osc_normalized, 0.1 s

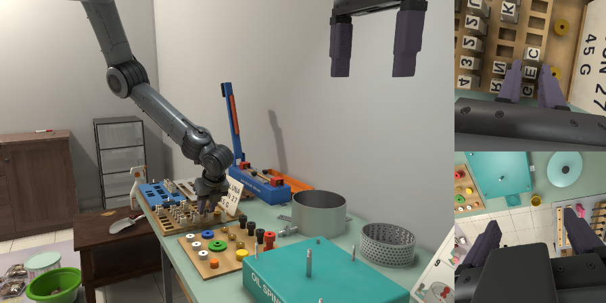R 339 -413 460, 0 0 -100, 0 -100 0, 94. L 318 160 47, 0 50 -87, 100 0 0, 27. Base. Camera -26 -740 455, 41 88 -23, 90 -43 -2

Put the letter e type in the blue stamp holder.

[0.000, 0.000, 0.000, 0.000, 0.000, 0.000, -1.00, 0.000, 0.000, 0.000, 0.000, 0.000, 0.000, 0.84, 0.000, 0.000, 0.000]
